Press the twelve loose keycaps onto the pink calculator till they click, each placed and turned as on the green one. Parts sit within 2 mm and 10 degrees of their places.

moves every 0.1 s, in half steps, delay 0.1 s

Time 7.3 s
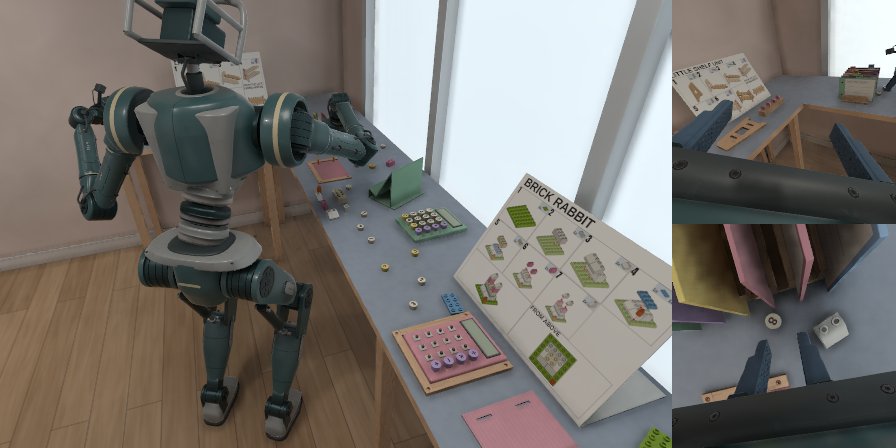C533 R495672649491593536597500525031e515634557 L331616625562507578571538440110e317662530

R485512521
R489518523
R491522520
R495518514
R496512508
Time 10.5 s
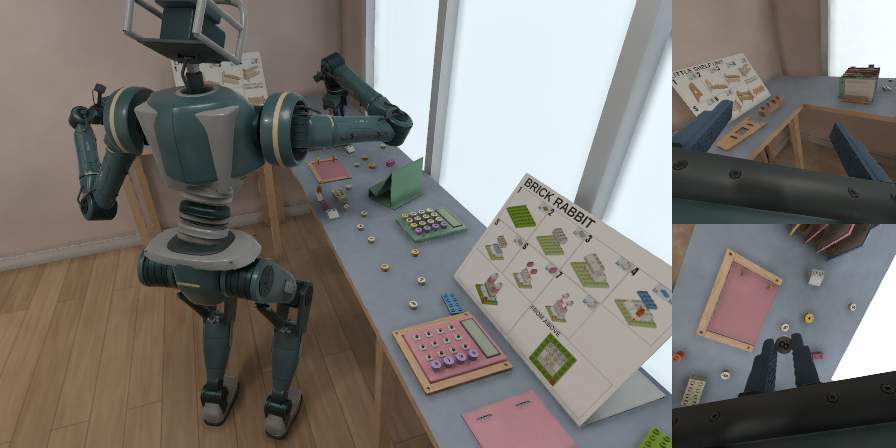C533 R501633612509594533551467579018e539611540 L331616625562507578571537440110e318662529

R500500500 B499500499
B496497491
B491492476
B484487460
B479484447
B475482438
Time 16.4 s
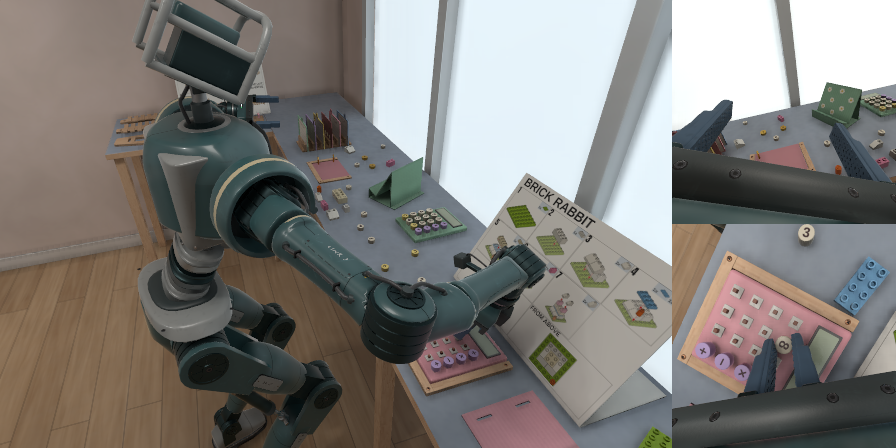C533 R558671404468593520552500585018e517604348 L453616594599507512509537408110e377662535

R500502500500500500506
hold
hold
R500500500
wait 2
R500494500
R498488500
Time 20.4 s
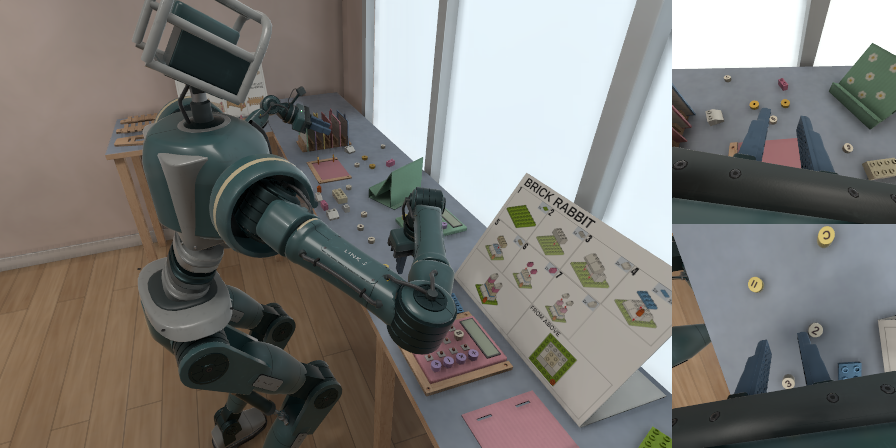C533 R533666458497597525599501511031e532621370 L499645612578561515513507401031e401646566

R455502610504560498500 L567580519474470553500e619462525
R457502610506556498500 L559584511478470549500e614468507
R458508602506550498500 L546584504482474543500e600474496
R464516588506542500500 L532576501488478537500e580478490
R475524557506528500500 L516556499493484524500e550488490
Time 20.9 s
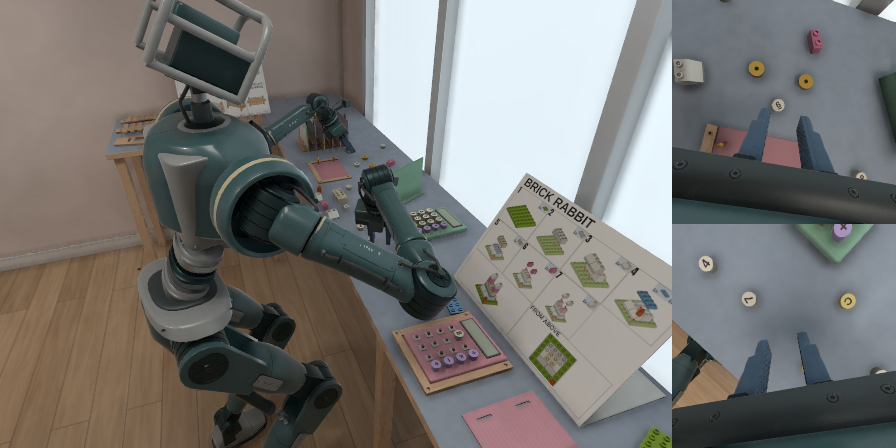C533 R521668487511595527593500462031e536635402 L512667616540590515537499407031e430638569

R487528527504514500500 L504534500499492512500e522498491
R496518508502506500500 L500518498
hold
hold
R500500498
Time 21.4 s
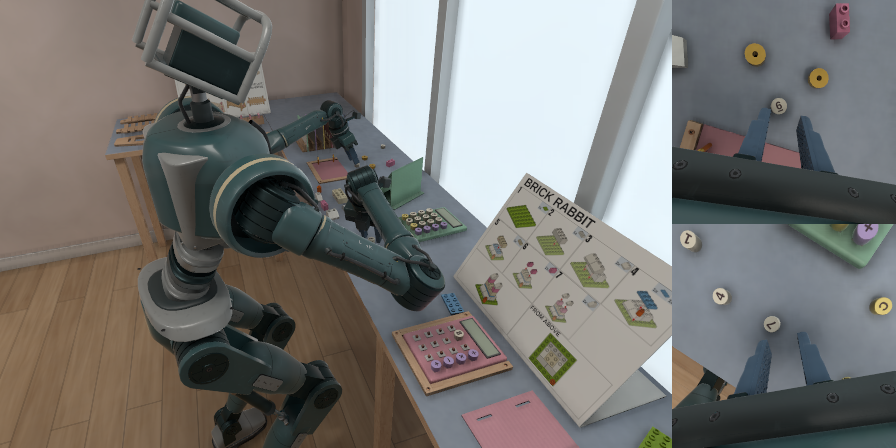C533 R520671490514595528590500456031e535638405 L513671616535592516540501408031e433637567

hold
hold
L500500502
R500502498 L498500502
hold
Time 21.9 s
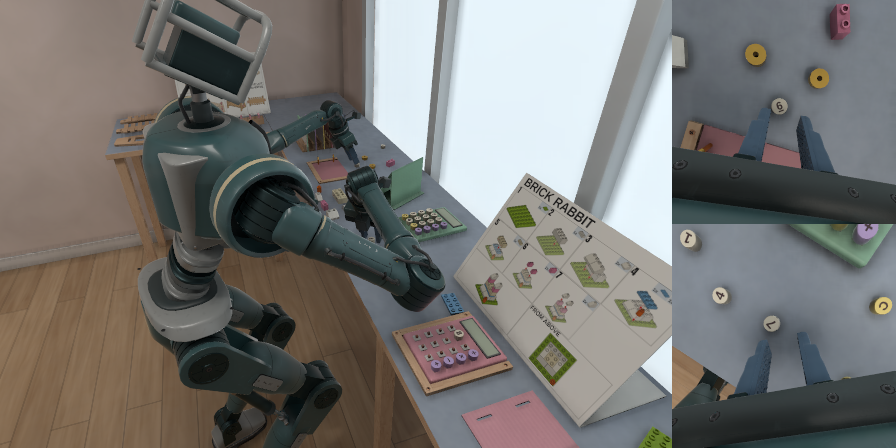C533 R520672490514595528590500456031e535638405 L513671617535592516540501408031e432637567

hold
hold
R498498508 L500498504
R497498516 L500498506498500500500
R497502524 L504502508
R501510526 L510506510
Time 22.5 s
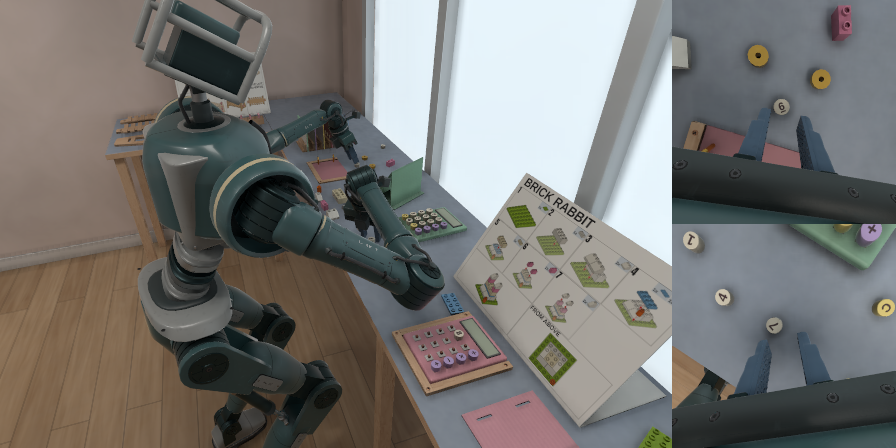C533 R519671492514595528590500456031e535638408 L513671617535593515540500408031e433636568

R503518526 L514514509
R505522520 L516520507
R505518514 L514518505
R504512506 L508512504
R502508502 L502506502
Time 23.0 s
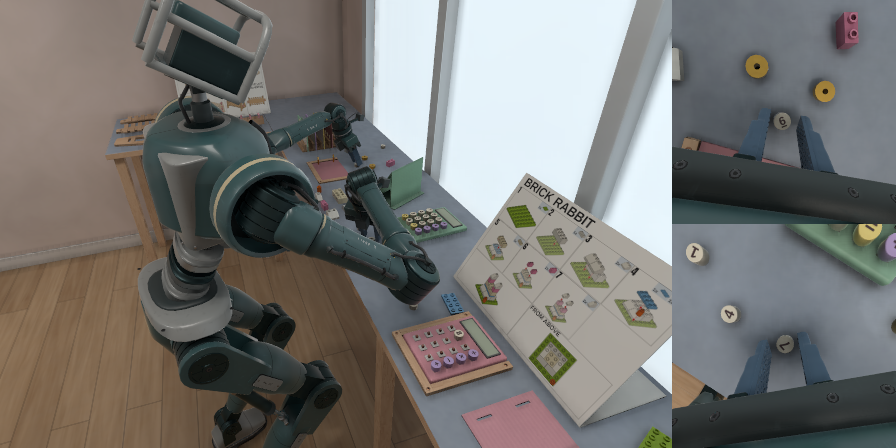C533 R520676498514595528590500456031e534640412 L516675620535593515540500408031e438635567

L500502500
hold
hold
R500496500
R500494500500500500482 L500500500500500500482
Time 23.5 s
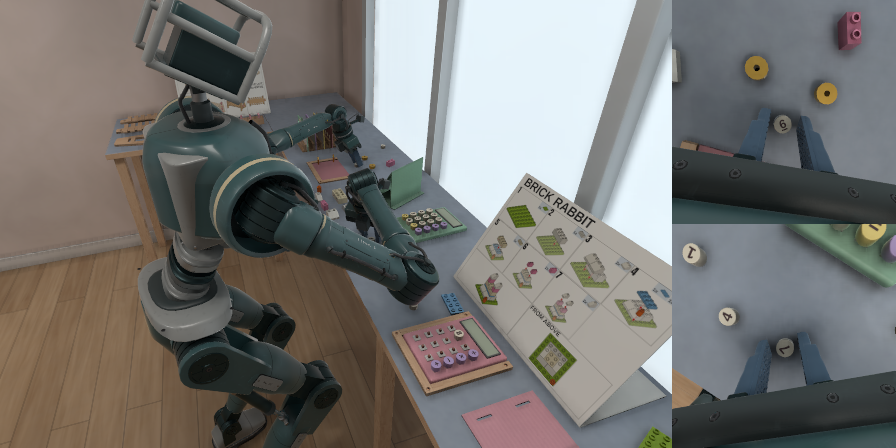C533 R520676498514595528590500456031e534640412 L516676620535593515540500408031e438635567

hold
hold
hold
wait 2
R500488500 L500480498
R500476500500502500500 L498460492
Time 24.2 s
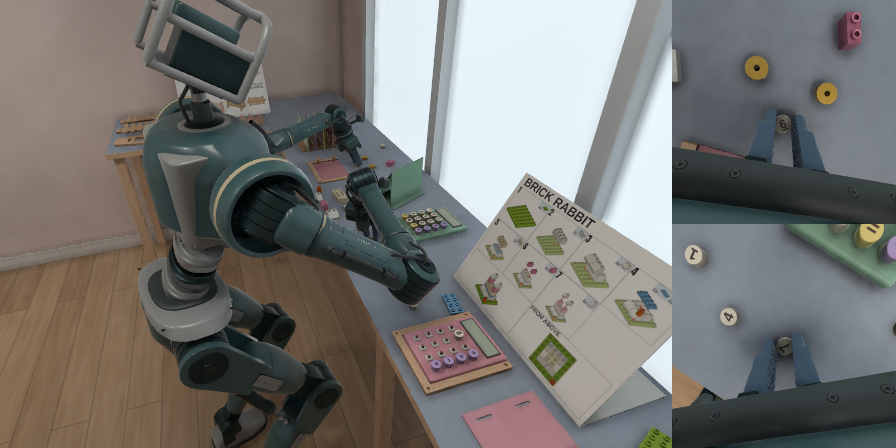C533 R520675498514595528590500456018e534639412 L517674620535593515540500408019e437635567

R506464502502516502500 L490446462
R516458501504532506500 L481444427498498502500
R530454503506546510500 L476456401e464538492
R542454504509558512500 L473470389496498502500e465538488
R550460504511566512500e508486510 L475478385496498502500e464522498
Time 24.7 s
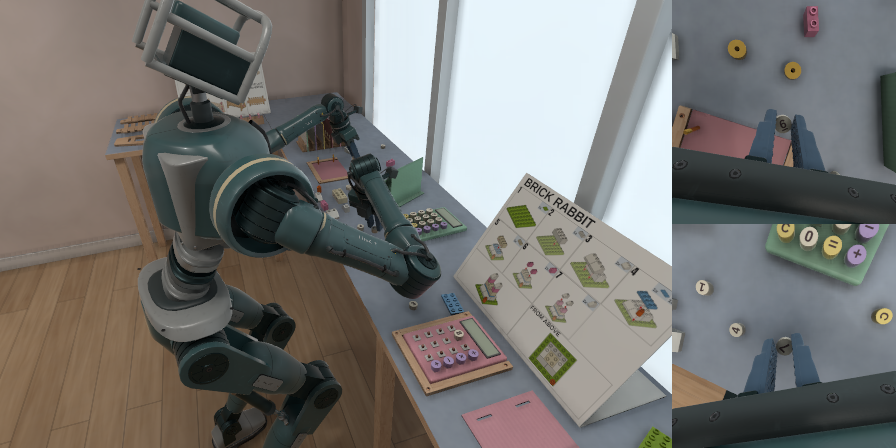C533 R526664498516595527569508429018e535637415 L512662599534593515542499409019e429641566

R552464504511568512500e512476507 L475480385498498502500e462502512
R554466504512564509500e512478507 L473482383498498504500e469490517
R552468504512560509500e514472503 L473482381496498504500e481482517
R546474502510550508500e512474501 L475482381496498502500e493480514
R538480502508536506500 L475482383496498502500e503470518
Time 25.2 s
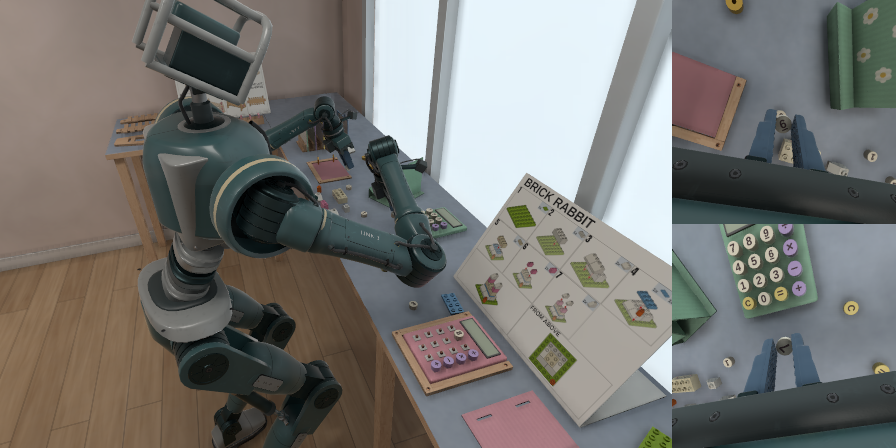C533 R539655500522594526521521405018e538631416 L506657570532593515544499410019e422639570

R526488503504524504500 L475482387e511464520
R514492501502514502500 L477484397496498502500e523462515
R506496500 L483488423e523466511
L490492450498500502500e516474509
L495498478e510486504
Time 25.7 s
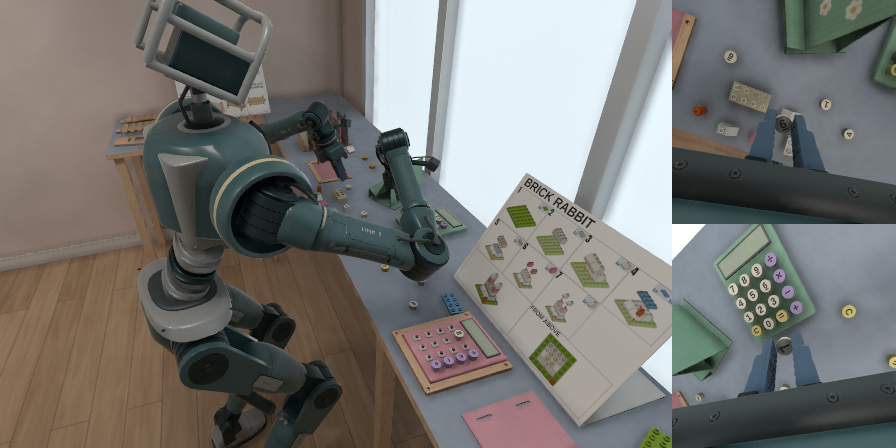C533 R544653500524594525505524403018e539630417 L501653544531594514545498411019e426630574

L500500494
hold
hold
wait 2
B500500494
B499500484
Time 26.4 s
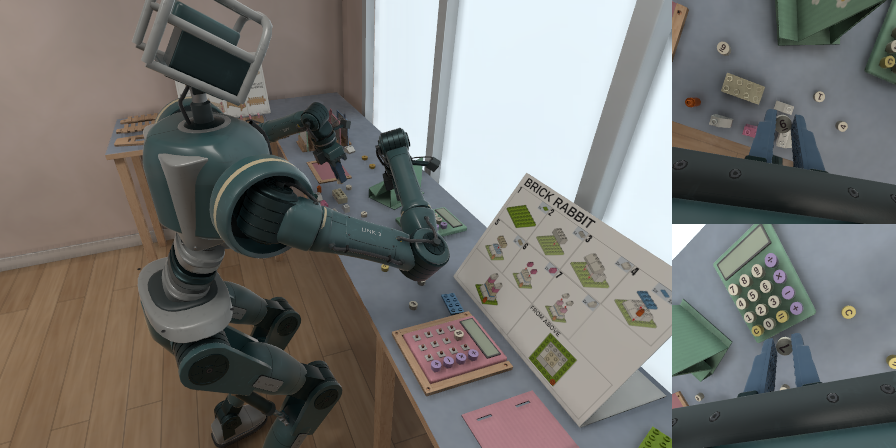C533 R544653500524594525505524403018e538630417 L501653542531594513545498411019e427630574

B499499472
B499499461
B498499451
B497498443
B497498436
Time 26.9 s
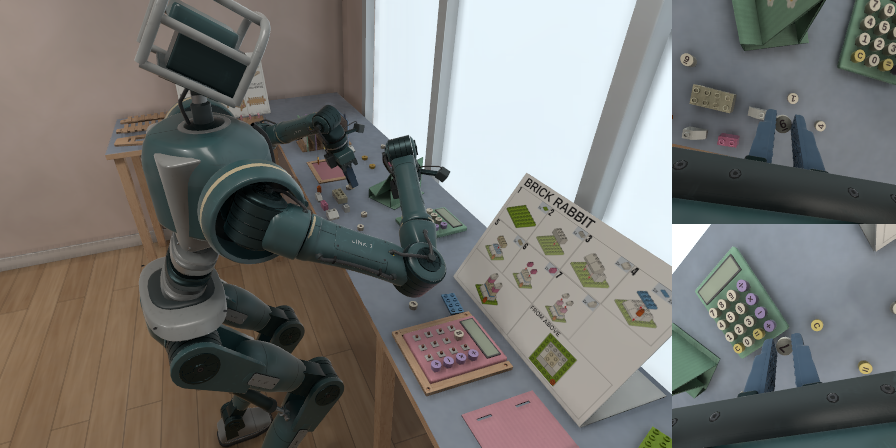C533 R550653482527594521492524403018e531630398 L513653530532594509532498405019e446630571

B497498431
B497498426
B497497424
B497497424
B497498425
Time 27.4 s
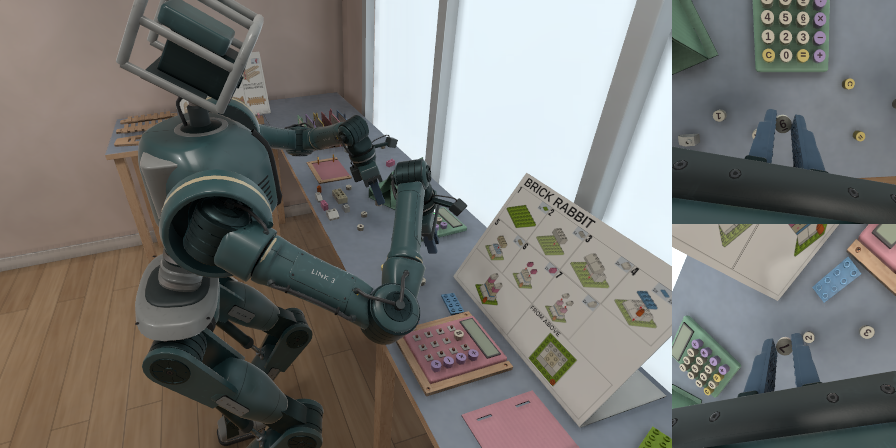C533 R553653441532594512463524410018e511630369 L532653498533594499502498400019e479630559

B497498428
B497498434
B498498440
B498499447
B498499457
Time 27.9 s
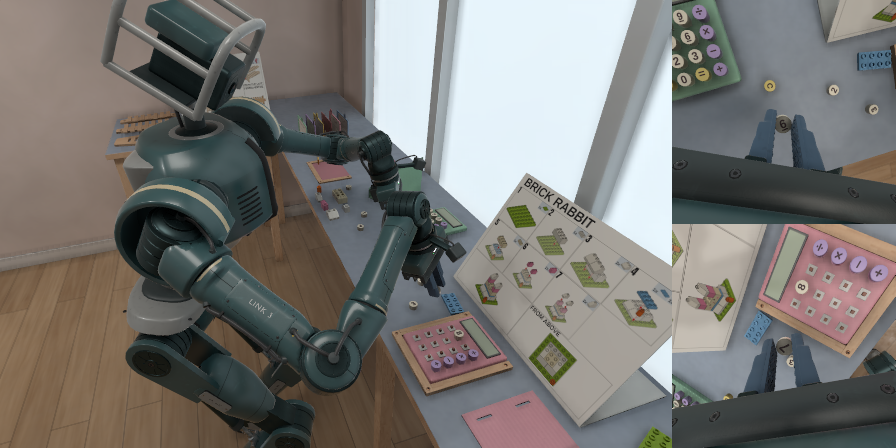C533 R547653411534594505443524421018e488630350 L539653472532594491479498402019e503630542

B498499468
B499499478
B500500489
hold
hold
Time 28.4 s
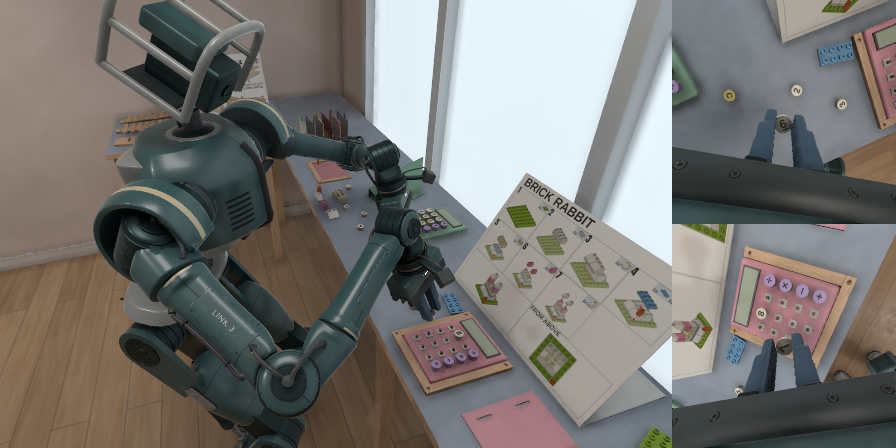C533 R542653400534594501436524427018e480630345 L541653461531594488470498405019e510630536

hold
hold
R508504506500512504500e512488507
R517508513500526510500e529474519
R527514521501548518500e548454536
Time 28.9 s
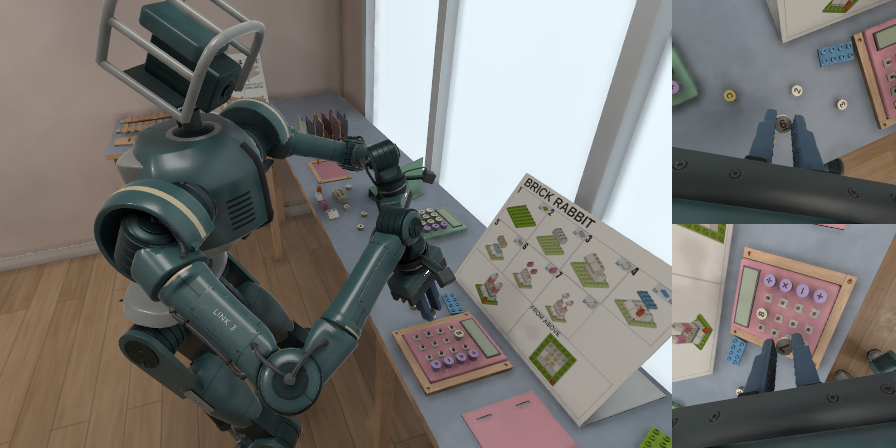C533 R543653401532595499431523431018e483627347 L541653461531594488470498405019e509630536

R537518524499570522500e561436555
R541522526493582522500e561432575
R539526526489588521500e554450596
R535532522485586515500
R527536517480576511500
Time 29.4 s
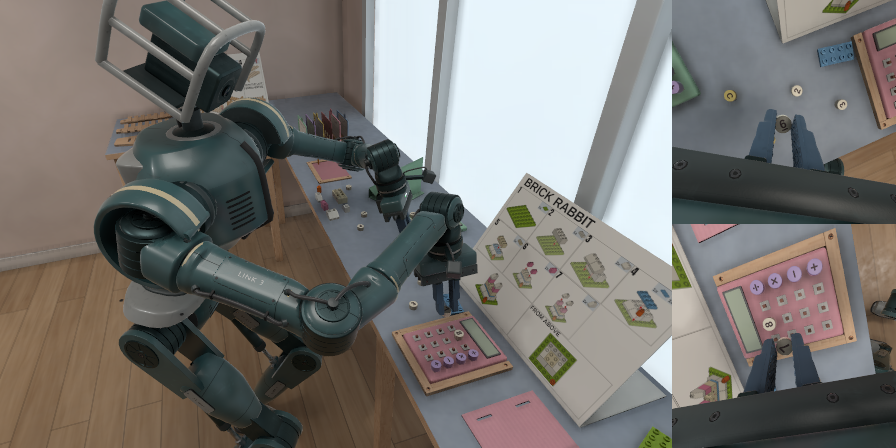C533 R554661409502597477400502501018e498614371 L541653461531594488470498405019e509630536

R514534509484550507500
R506528504490528502500
R502518500496512500500
hold
hold
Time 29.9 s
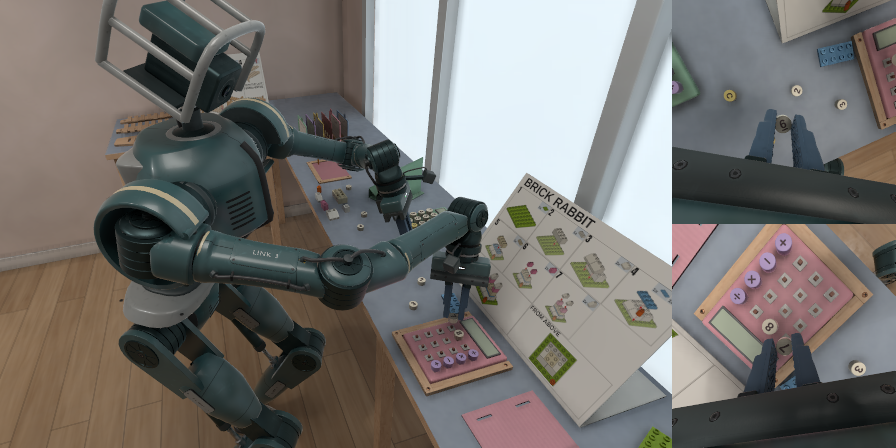C533 R556667410491595469404500527018e500614383 L541653461531594488470498405019e509630536

hold
R500510498
R500520496
R500520496
R500514498
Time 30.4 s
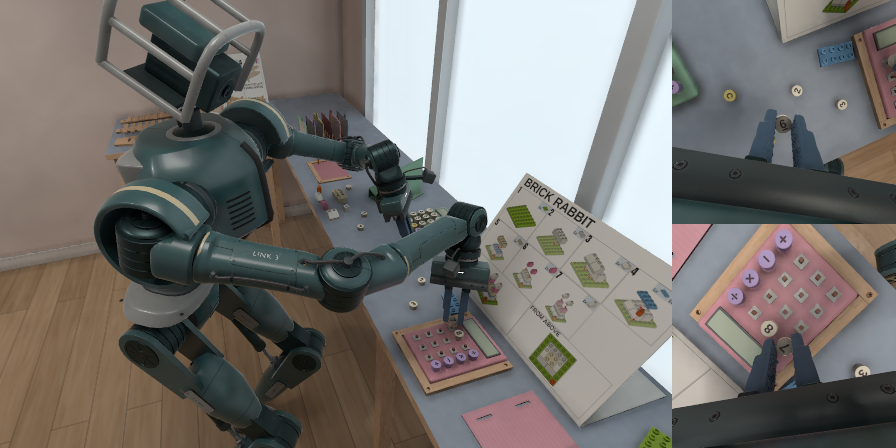C533 R556670410492595470404500527018e500615383 L541653461531594488470498405019e509630536

R500510500
R500506502500500500510
R500504500500500500506
R500500500
hold
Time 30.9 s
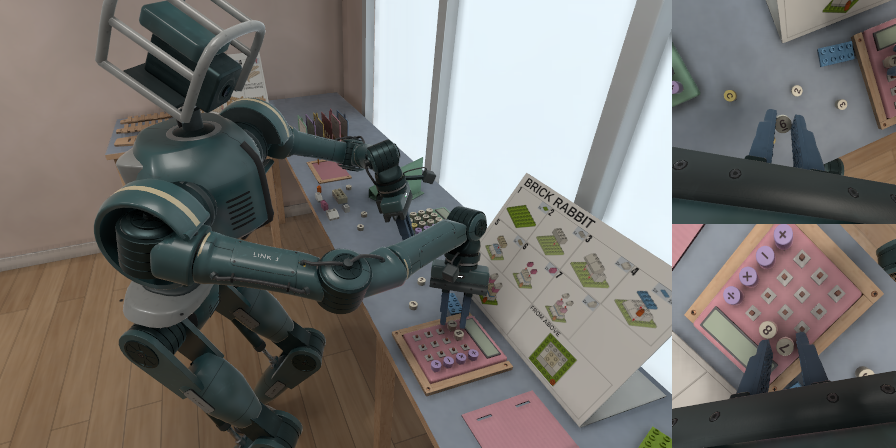C533 R556671410492595470404500527024e499616383 L541653461531594488470498405019e509630536

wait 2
R500494500
R500490500
R498492496
R496496494
hold
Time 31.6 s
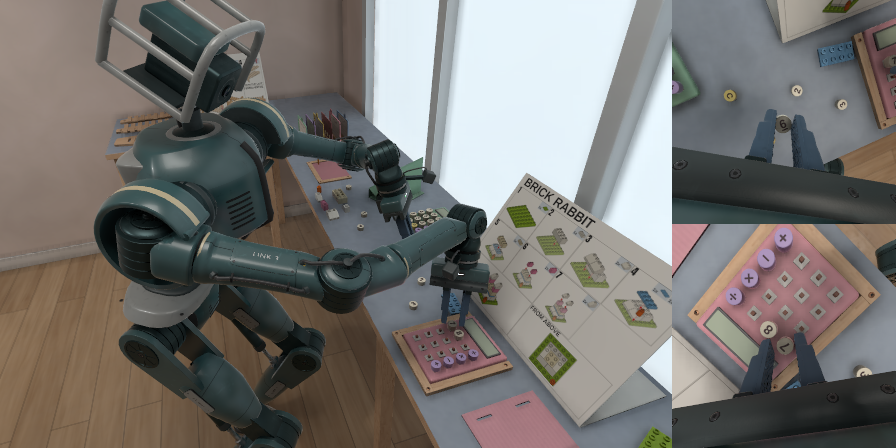C533 R556670409492595470404500527024e499616382 L541653461531594488470498405019e509630536

hold
R500500500500500500476
hold
hold
hold
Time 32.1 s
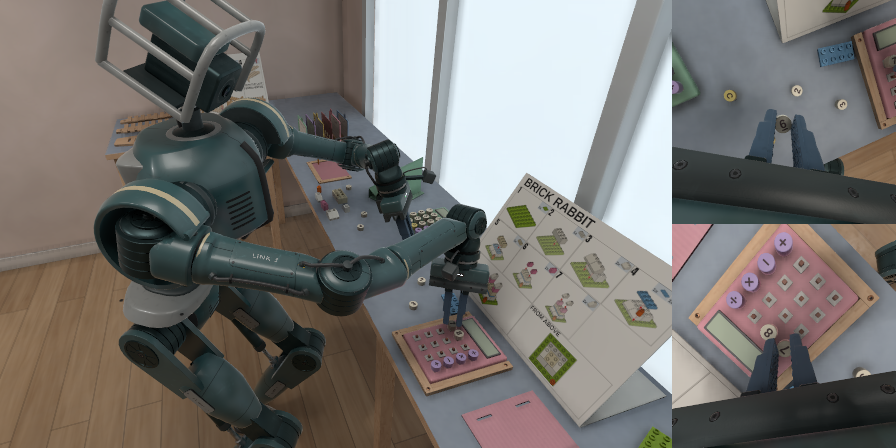C533 R556669409492595470404500527006e499616381 L541653461531594488470498405019e509630536

hold
hold
R500502500
R500508500
R500518500
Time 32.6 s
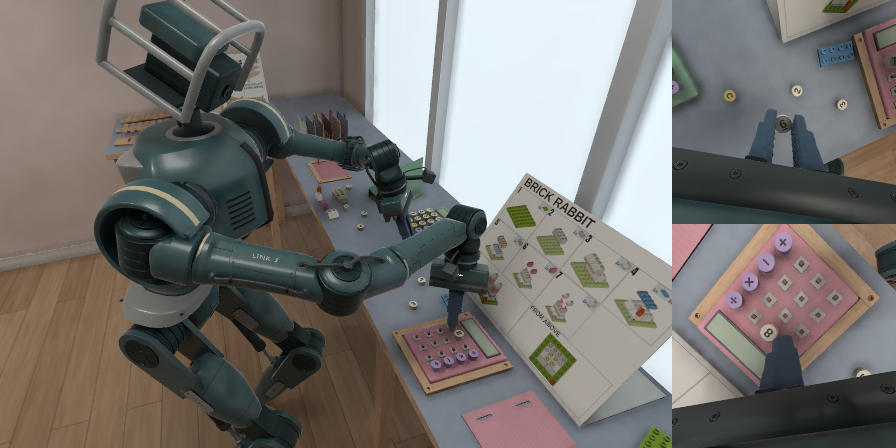C533 R556670409492595470404500527000e499616381 L541653461531594488470498405019e509630536

R498520500
R498526498
R496534498
R494538496
hold
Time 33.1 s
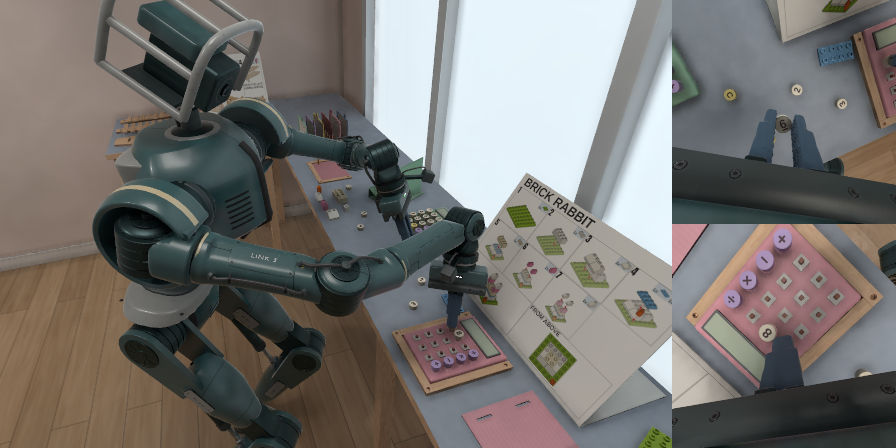C533 R555671409493595469404502527000e499616381 L540652461532594488470498405019e509629536

hold
R496502498502498504500
R496466496502492506500
R485438481506470506500
R472426465508448506531e490452410 L498496496
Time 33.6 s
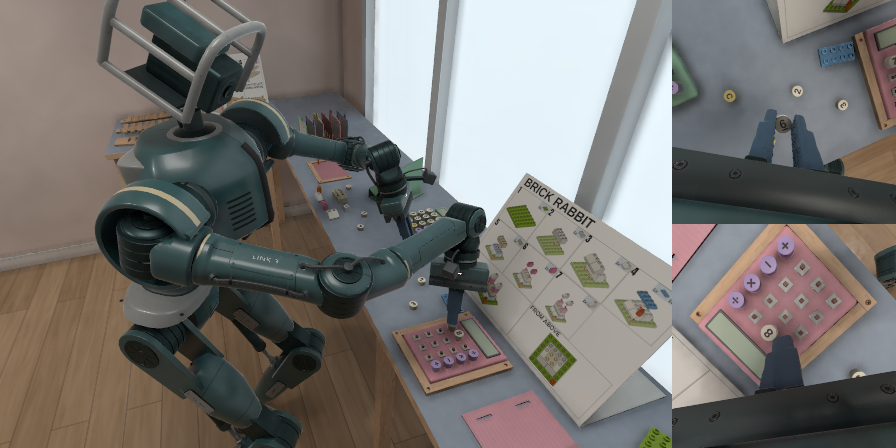C533 R554664408494595471401498516000e499614376 L541653461531594488470498405019e509630536

R462432450510430506500e481424387 L503502480e511490487
R451436440510416508500e465422381 L508506462e523484471
R447440438508410510500e453444390 L513508431500498500500e531494439
R449442440504410508500 L518510403500498498500
R451442440502408504500 L523512391500498498500
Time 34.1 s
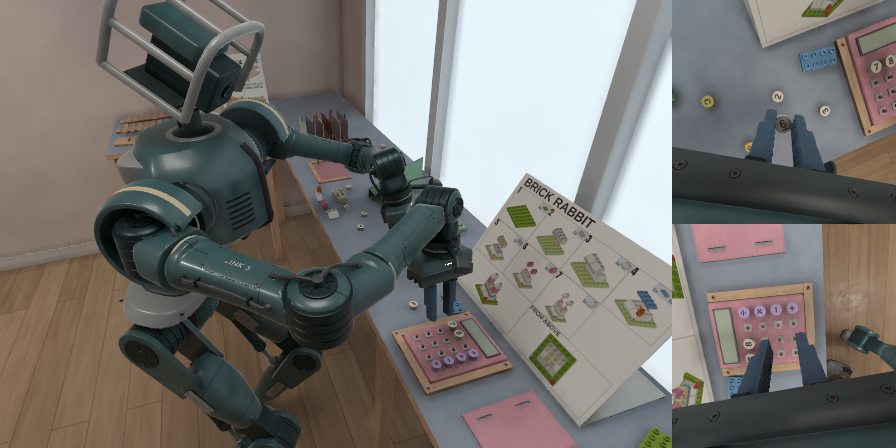C533 R542647392507597478418494443031e490598346 L544654447532594489471498404019e516628522

R451442442500408502500 L523512387500496498500
R451442442496410502500 L523512385500496496500
R453442442492410500500 L523514385
R451442440490412498500 L523514385498498498500
R449442440488414497500 L521516387498496498500
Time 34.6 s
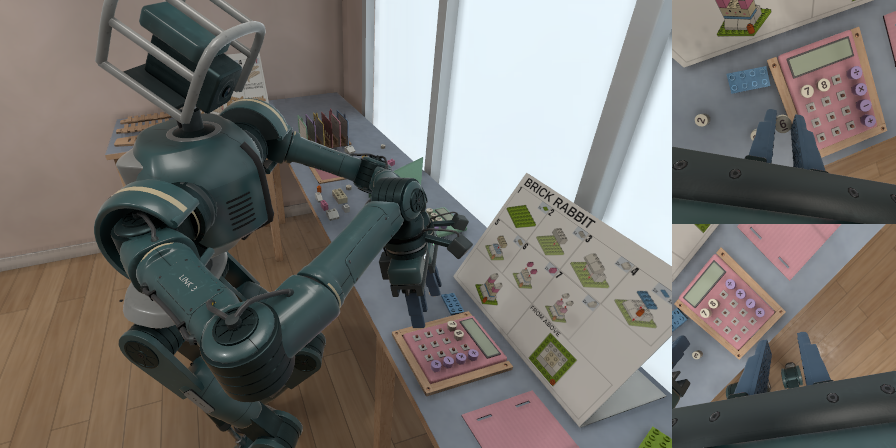C533 R528629373524596488499488401031e469592325 L552658412534594490474499403019e520626492

R454446446488426497500 L519528395500496496500
R462456454490442496500 L516538407
R475470469492462498500 L511540441
R485482483496478500500 L507534476
R494492492 L504522496
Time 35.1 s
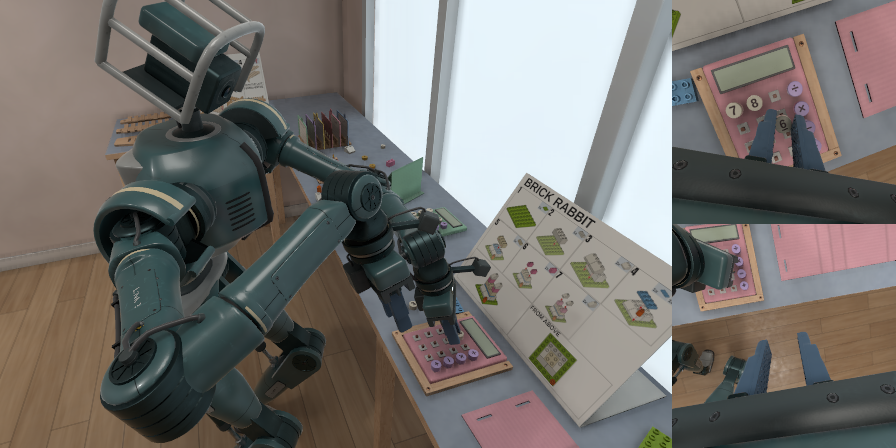C533 R520620364531595493537481409031e453590316 L556666396536593491475500403019e516625472

hold
L500502500500498500500
L500500502
hold
hold
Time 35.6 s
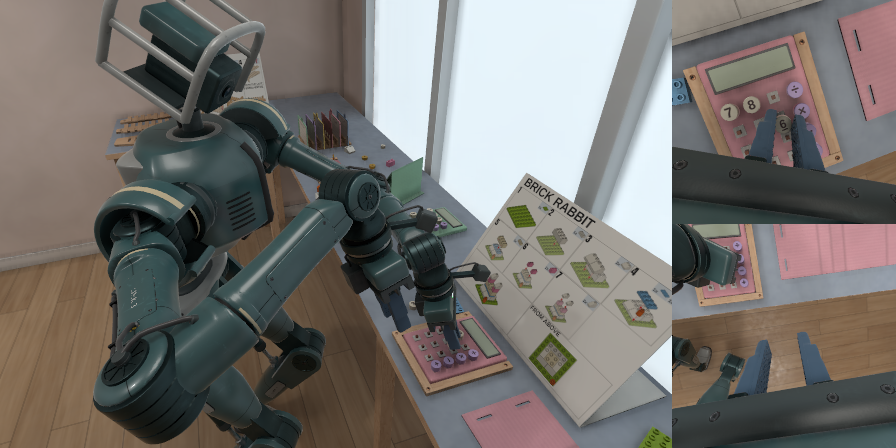C533 R520620364530595493538481409031e453590316 L556667396536593491476500403019e516625473

L504508500500502500500
L506514502
L504514502
L502510500
L500506500
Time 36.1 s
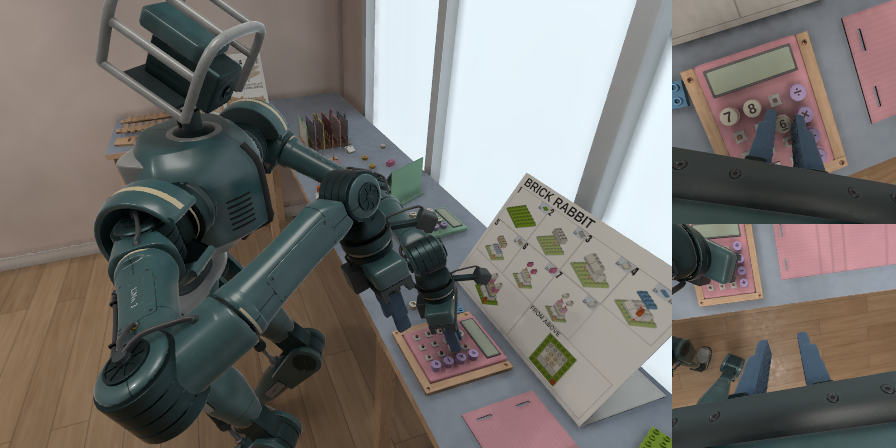C533 R520620364530595493538481409031e453590316 L557670396536593491475500403019e516626473

L500504500500500500510
L500504500500500500506
L500502500
hold
hold
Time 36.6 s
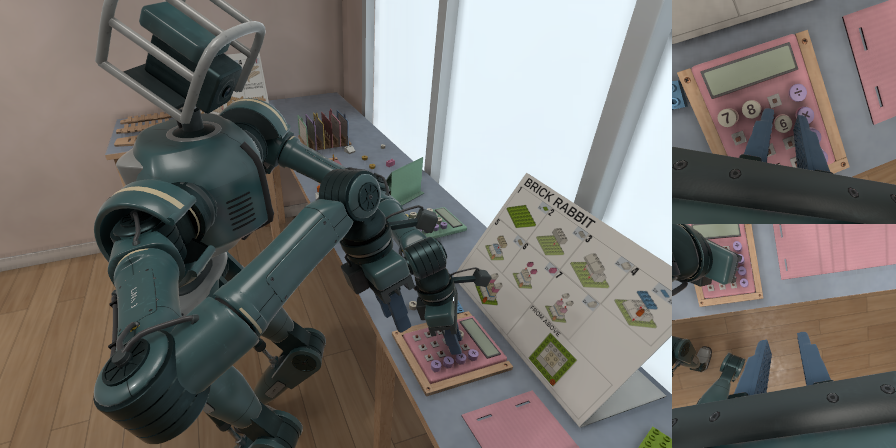C533 R520620364530595493538481409031e453590316 L557671396536593491475500403025e516626473

hold
L500494500
L500490500
L504492500
L506494498
hold
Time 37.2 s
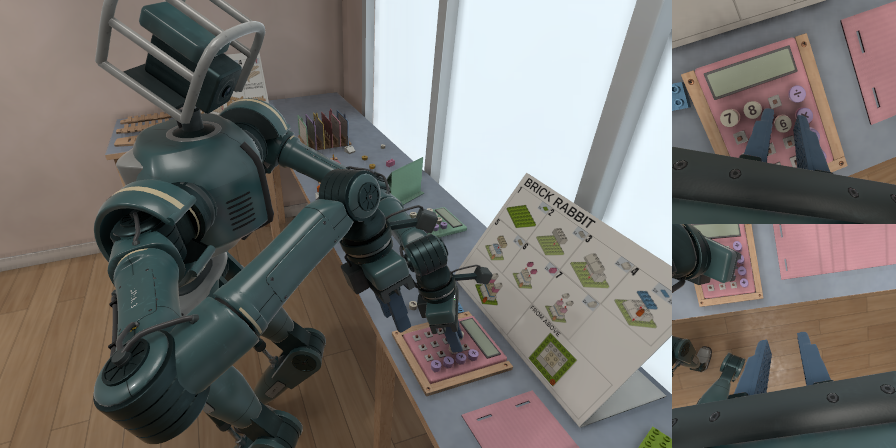C533 R520620364530595493538481409031e453590316 L557669396536593491475500403025e516625473

hold
L500500500500500500476
hold
hold
hold
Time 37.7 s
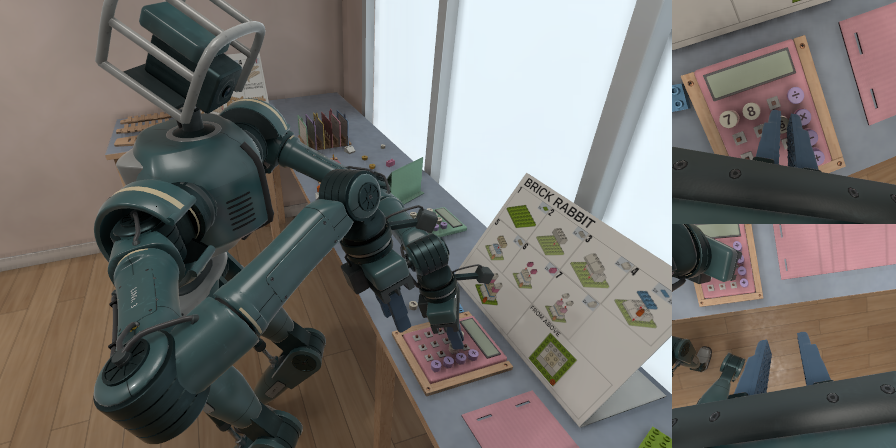C533 R520620364530595493538481409031e453590316 L557669396536593491475500403000e516625472

hold
hold
L500502500
L500510500
L500520502
L498524502
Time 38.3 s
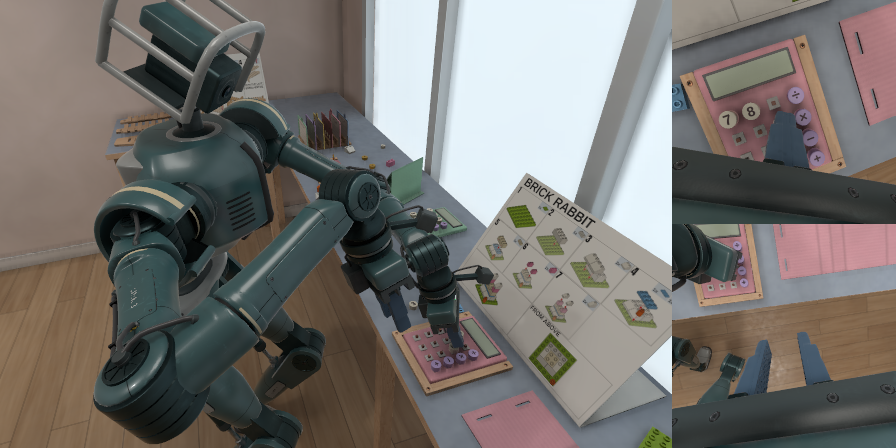C533 R520620364530595493538481409031e453590316 L557670396537593490475500403000e516626472

L498532504
L498538506
L496542508
L496544508
hold
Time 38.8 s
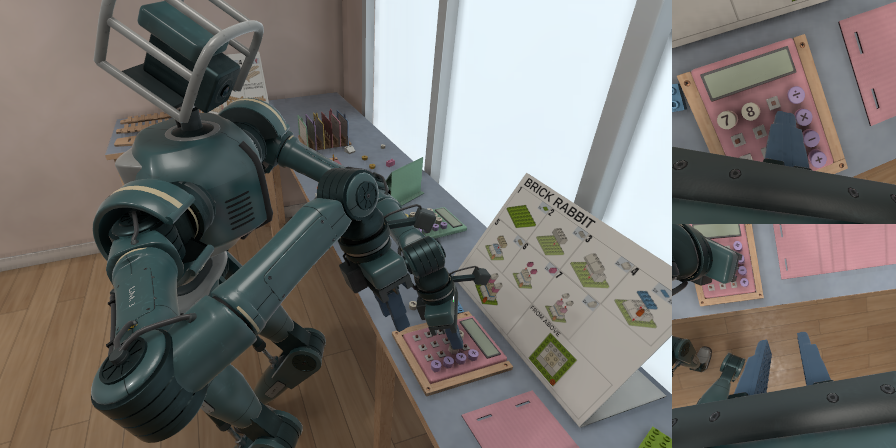C533 R519620364531595493538481409031e453590316 L557670396539592489474499403000e516626473

hold
L498504504
L498464504504500508500
L497418512500502506500e512472507
L491392522496502504531
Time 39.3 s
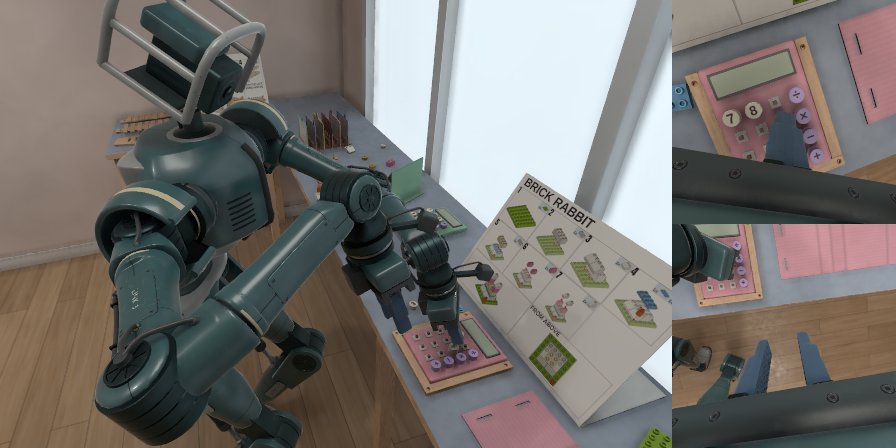C533 R520620364530595493538481409031e453590316 L556658398535593489474499403000e517623474

L490392534496500504500
L488392539496500506500
L486390539496502506500
L486390541496502504500e526424537
L486390541496502506500e526396547
